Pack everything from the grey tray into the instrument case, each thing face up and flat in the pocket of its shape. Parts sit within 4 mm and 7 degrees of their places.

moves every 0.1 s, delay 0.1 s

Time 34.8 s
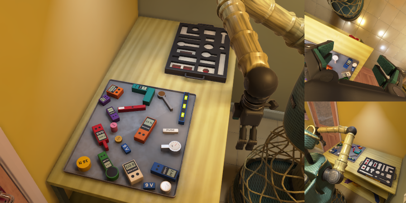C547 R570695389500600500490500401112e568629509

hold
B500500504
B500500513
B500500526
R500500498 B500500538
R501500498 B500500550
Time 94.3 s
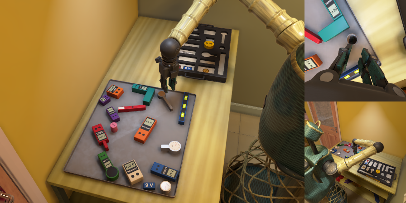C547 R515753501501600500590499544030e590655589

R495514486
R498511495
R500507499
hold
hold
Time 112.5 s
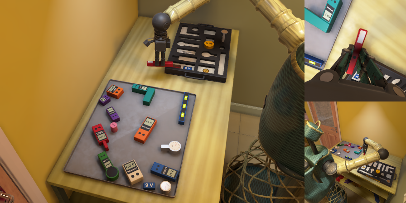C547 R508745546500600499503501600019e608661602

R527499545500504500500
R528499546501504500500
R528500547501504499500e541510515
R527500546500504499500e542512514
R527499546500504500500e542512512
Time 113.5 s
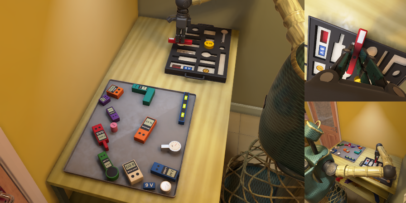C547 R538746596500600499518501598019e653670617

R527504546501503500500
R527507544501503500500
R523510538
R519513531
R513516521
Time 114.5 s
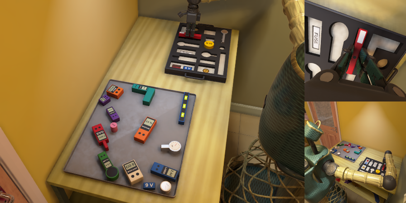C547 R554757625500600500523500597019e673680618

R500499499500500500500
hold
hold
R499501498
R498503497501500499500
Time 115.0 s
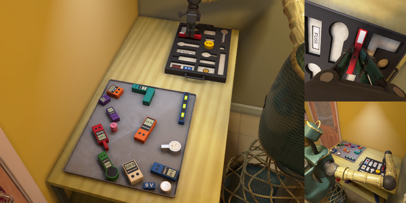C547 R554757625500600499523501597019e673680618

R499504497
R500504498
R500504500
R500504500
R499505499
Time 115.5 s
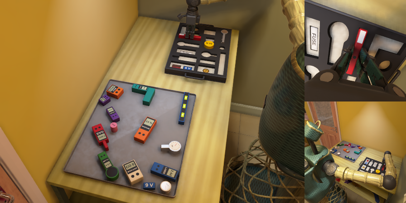C547 R554760624501600500523500597019e672680618

R499504499
R500502499
hold
hold
hold
hold
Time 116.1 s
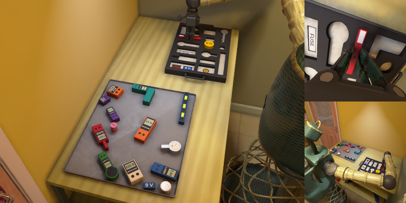C547 R554761624501600500523500597019e671681618

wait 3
R499499499500500500510
R499499499500500500506
R500499499
hold
R500497499
R500491499
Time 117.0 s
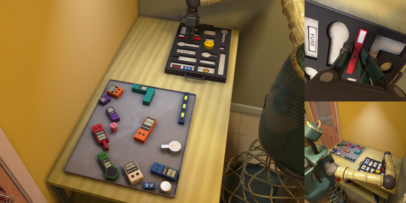C547 R554761624501600500523500597026e671681618

R496483495
R488476486
R478476475500498500525
R469483466500495500500
R463489461501493500500
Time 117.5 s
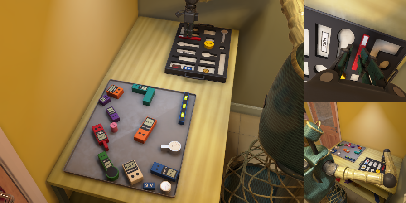C547 R549753619501600500522500597030e667677618

R462493459500491500500
R463496459500489500500e458491495
R463499459500489500500
R462500459499489500500
R462498459499489500500
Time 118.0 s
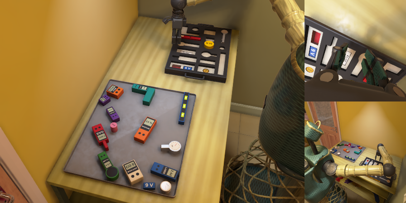C547 R529750597501600501505499600051e645670616

R462499459500489500500
R462500459500489501500
R462500459500489501500e457498486
R463499460500489500500
R463499459500489500500
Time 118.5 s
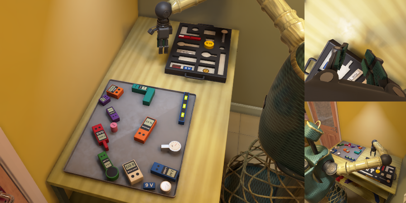C547 R508749575501600501485500599051e620666608

R463500459499489501500
R463500459499489501500
R463499460500489501500
R462499460500489501500
R462500459500489500500
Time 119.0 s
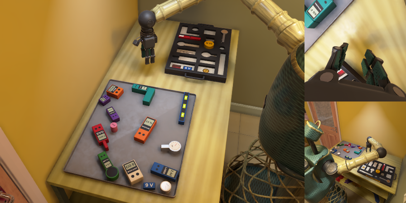C547 R488749553501600500464500593051e597665596

R463499460500489500500e460506471
R463499460500489501500
R463500460500489501500
R462499459500489501500
R463501459500489501500
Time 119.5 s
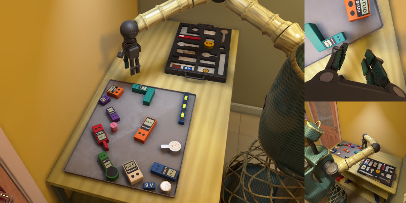C547 R468749531501600500446501584051e575667579

R463501459500489501500
R463501460500490501500
R463504461500490501500
R465507463500491501500
R469509467500494501500
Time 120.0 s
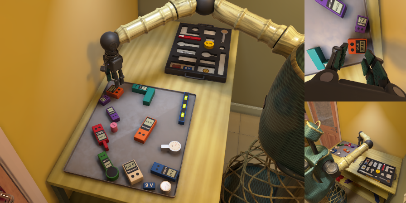C547 R448750509501600500430501571051e556672557

R475511474500497501500
R482514482
R489515489
R495512496
R499507499
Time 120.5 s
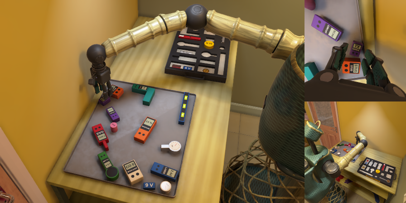C547 R436757497501600500426501567051e546679540

hold
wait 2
R500500500
hold
R501501501
hold
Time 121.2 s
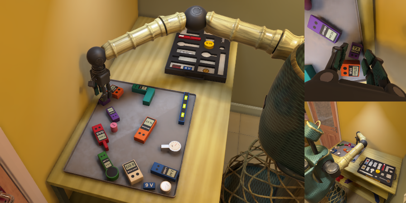C547 R435759496500600500426500567051e545680540

hold
hold
R500504499
R500508499
R500512500
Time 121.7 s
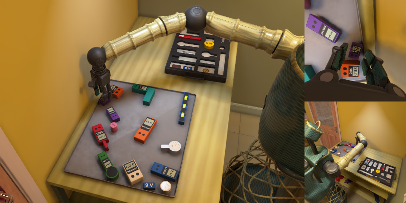C547 R435760496500600500426500567051e545681540

R500512500
R500511500
R499509500
R500507500
R500504500
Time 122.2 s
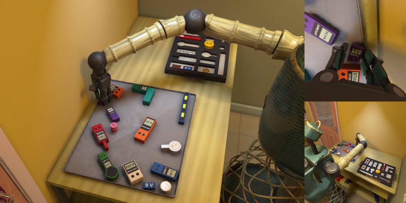C547 R435766497500600500426501567051e545684540

hold
hold
R500500499500500500482
hold
R501500500
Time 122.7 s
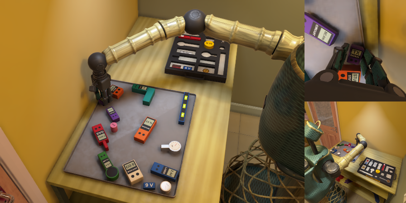C547 R435767496500600500426501567037e545685540

hold
R500499500
R500493500500500500495
R501484500
R505470504
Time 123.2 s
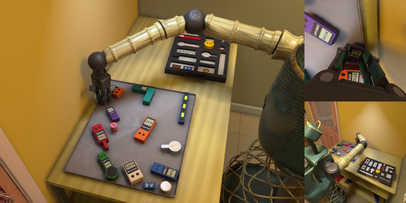C547 R435765497500600500426500567035e545684540

R511460508
R522461518500501500500
R533470527500503499500
R540480534500506499500
R542487535499509499500
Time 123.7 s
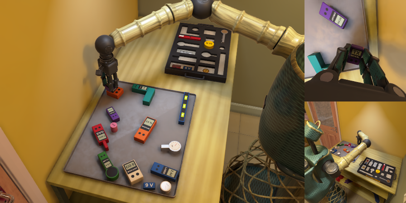C547 R446748506500600500428500569035e553672553

R543493536499510499500
R544497536500510499500
R544499537500510499500
R544500536500510499500
R544500536500510499500
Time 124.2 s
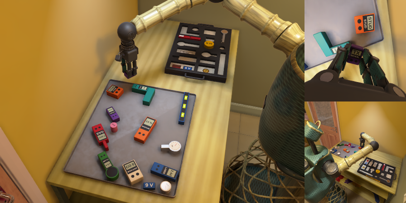C547 R469745525500600500442500581035e573664577

R545501536500510499500e542498535
R544500537500510499500e544501534
R544500537500510499500
R544501536500510499500
R544501536500511499500
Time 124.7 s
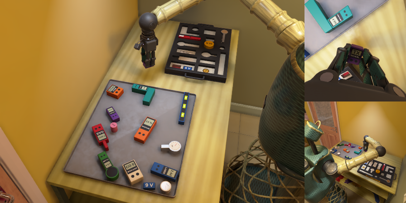C547 R493745545500600500458500591035e596663596

R544500537500511499500
R544500537500510499500
R544500536500510499500
R544501536500510499500
R544500536500510499500e551511517
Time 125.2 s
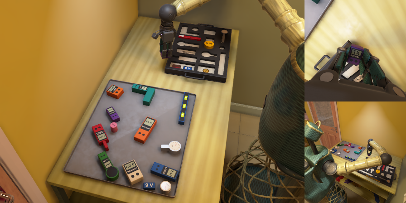C547 R517745564500600499476500597035e623663609

R544500536500510499500
R544500537500510499500
R544500536501510500500
R544500536501510500500
R544500536500510499500
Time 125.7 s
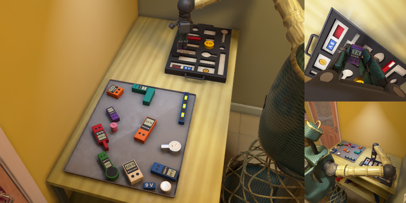C547 R540745584499600500494500600035e652669616

R544500536500510499500
R544501536500510499500
R544501536500510499500
R544502536501510499500
R543504535501509499500
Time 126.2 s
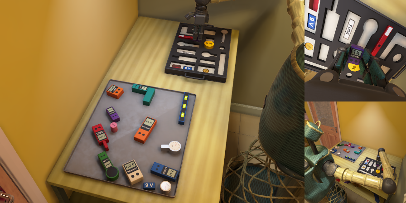C547 R564745604500600499513501599035e681679617

R542506534501508499500
R537509531500506499500
R531513526
R521517518501501500500
R512519510501501500500
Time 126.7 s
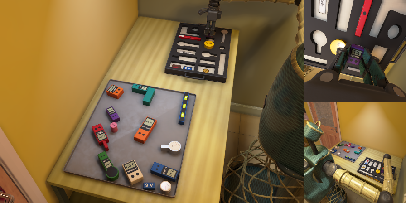C547 R583751620500600499523501597035e702692614

R505515504
R501510500
hold
hold
hold
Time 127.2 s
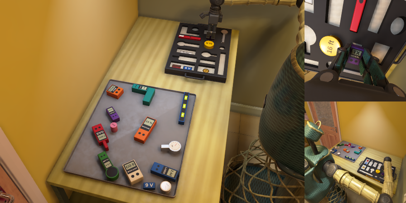C547 R586757622500600500524500597035e705695613

hold
hold
hold
hold
hold
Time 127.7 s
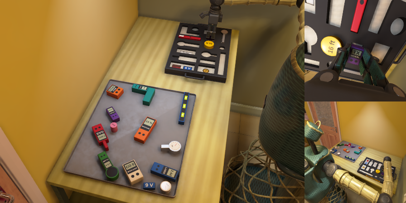C547 R585756621500600500524500597035e705695613

hold
R500501500
R499502499500500499500
R499503499
R499504499
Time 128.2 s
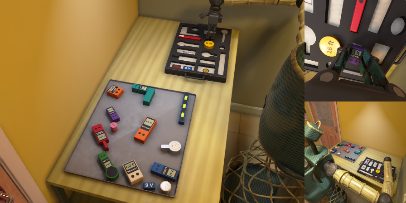C547 R585758622501600500524500597035e705695613

R500504499
R500504499
R500504499
R500505499
R500505499
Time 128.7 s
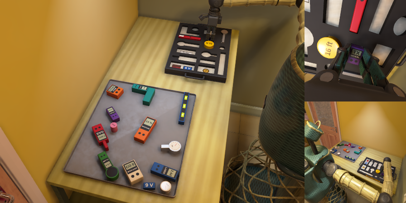C547 R585760622501600500524500597035e704695613

R500505499
R500503499
hold
hold
R500500499500500500510
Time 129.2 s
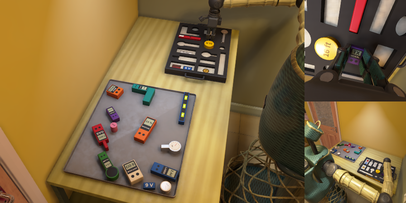C547 R585762622501600500524500597035e704695613

R500501499500500500507
hold
hold
R499495500
R500488500
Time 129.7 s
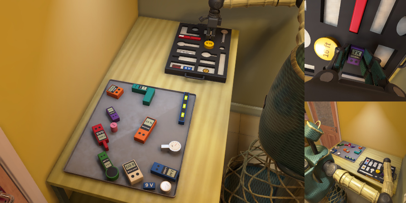C547 R585762622501600500524500597042e705695613

R495480493
R487475482
R477476471500499500500
R469483461500498500500
R465489455500497500500e463478508
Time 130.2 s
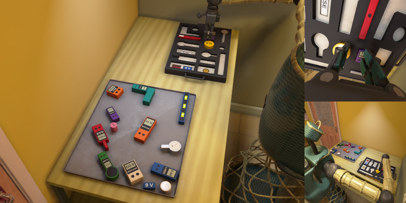C547 R578752613500600500523500597042e700691614

R464494454500496499500e460481508
R464497454500496500500e458481506
R464499455499496500500
R466500456499496500500
R466500457499496501500
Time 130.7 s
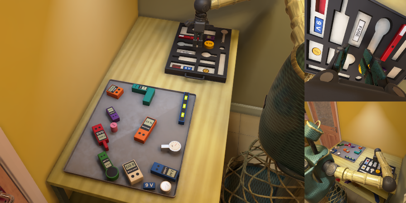C547 R559749589502600500516500599042e677679618

R465501457499496501500
R464499455500496501500
R464499455500496501500e449487494
R465499455500496501500
R465500456499496500500
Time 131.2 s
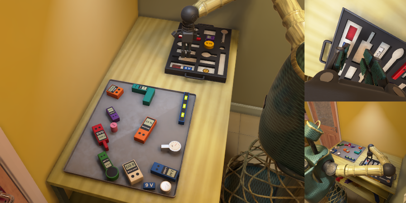C547 R541750565501600500509500600042e650669616

R465499456499496500500
R465500455500496501500
R465500455500496501500e449493482
R465499456500495501500e450495480
R464500456499496500500e450495477
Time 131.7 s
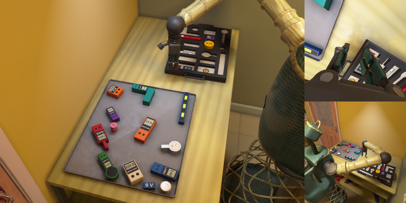C547 R522750541501600500501500600042e620662607

R465499456499496500500e452495475
R465499455500496501500e453496473
R465499456500496501500e455497472
R465500456500496501500e456500470
R465500456500496501500
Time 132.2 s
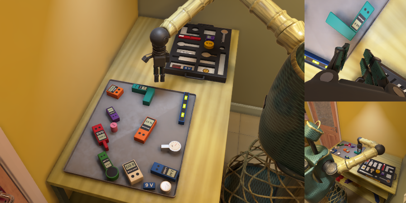C547 R503749517501600500493500600042e594660593

R465500456500496501500
R465499456500496501500
R465500455500496501500
R465500456499496501500
R465500457499496501500
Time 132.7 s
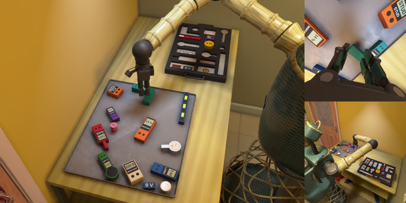C547 R484750493501600500485500599042e571660573

R465499457500496501500e467509460
R465500456500496501500
R466502456500496500500
R466502457500496501500
R467504459500496501500
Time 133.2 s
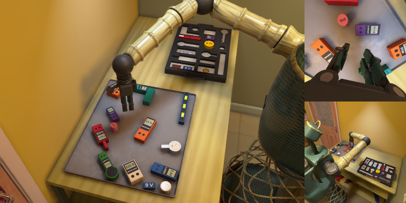C547 R465750469502600500478501598042e553665550

R471505465
R476508472500499501500
R482511479
R489511487
R495509496
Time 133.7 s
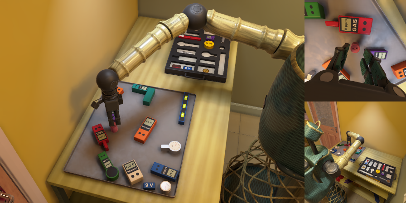C547 R452754452501600500475501597042e542671529

R499506500
R500503501
hold
hold
hold
hold
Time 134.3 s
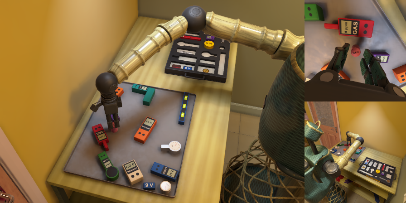C547 R451757452501600500475501597042e541673527

hold
R501500501
hold
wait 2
R499505500
R499510500
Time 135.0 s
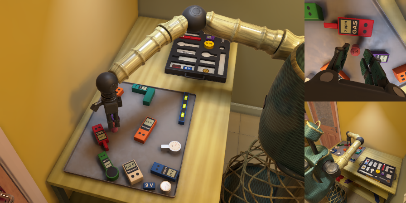C547 R452757452501600500475501597042e542673528

R500515500501500500500
R500517499
R500516499
R500513500
R500509500
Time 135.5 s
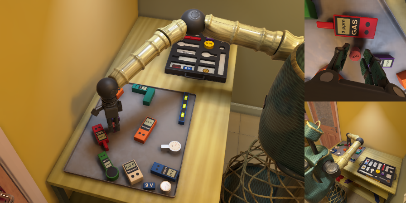C547 R451764452501600500475500597042e541677526

R500505500
hold
hold
R500500500500500500485
hold
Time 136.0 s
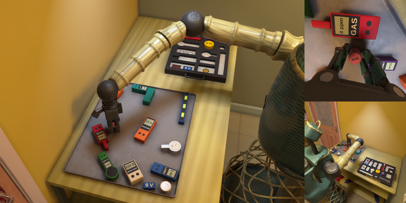C547 R451767452501600500475500597042e540679526

hold
hold
R501499500500500501496
hold
R500498500500500500500
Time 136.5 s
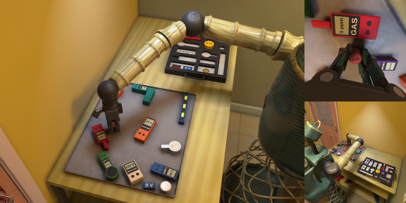C547 R451767452500600500475500597030e541678527

R500493500
R501484500
R505470504
R511460510
R521462521
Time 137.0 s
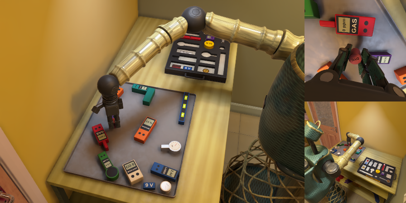C547 R453758453500600501475499597030e542674528

R531471530
R537481537
R540488540
R541494541
R541497540
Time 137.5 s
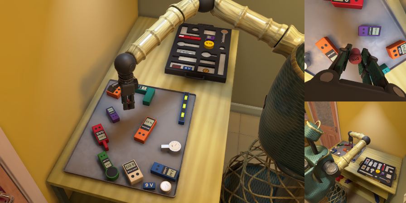C547 R470746471499600500475499597030e554661550

R541500540e533496545
R542500541
R542500541
R541500540
R541501540
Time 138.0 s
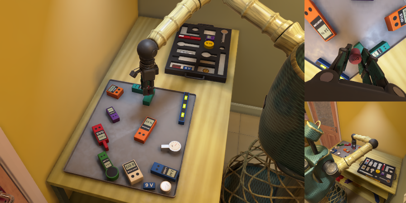C547 R492745493499600500475500597030e572658574

R541501541
R541501541e545503537
R541501540e547506536
R541500540
R541500540
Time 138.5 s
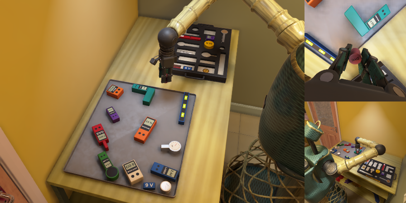C547 R514745515499600500475500597030e596658594

R541500540
R542501541
R541500541e556511524
R541501540e557515522
R541501540
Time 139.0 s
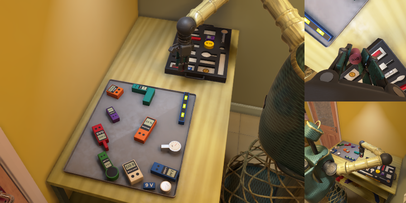C547 R536745536499600500475500597030e625661609

R541500540
R541500540
R541500541
R541500541
R541500541
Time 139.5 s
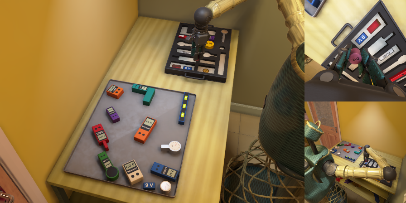C547 R558745558499600500475500597030e659670617

R541501540
R541501540
R542501540
R542502541
R541504541
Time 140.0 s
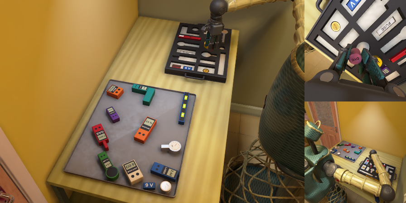C547 R580745580499600500475500597030e692685616

R539507539
R535510535
R530513530
R521517521e523513489
R513519513
